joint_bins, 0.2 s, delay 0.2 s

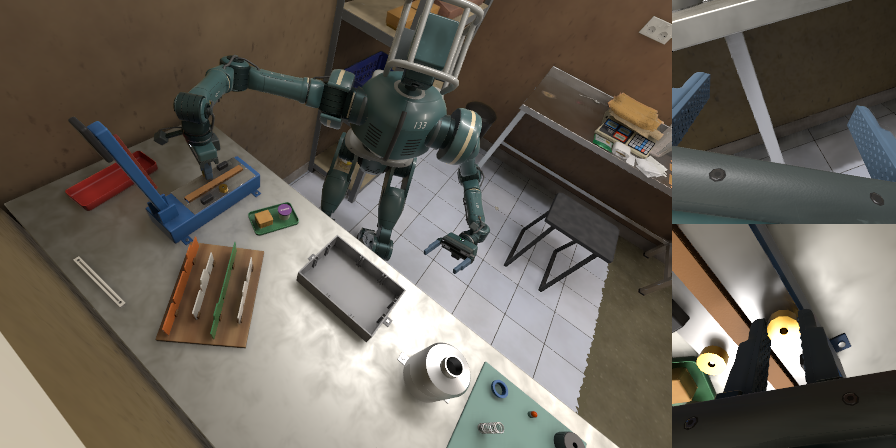R joints 114 77 -99 86 -85 105 53, 421 -497 888, 0 1 -100, -69 -72 0, 23. L joints -32 30 22 120 -64 43 -104, 382 277 744, 76 -65 -7, -61 -67 -42, 110. Torso joints 210. Base. Camera 975 -131 1585, -59 3 -81, -21 96 19

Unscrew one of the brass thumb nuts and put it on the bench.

124 128 133 129 126 129 44 0 128 128 128 128 128 128 128 255 128 128 128 128
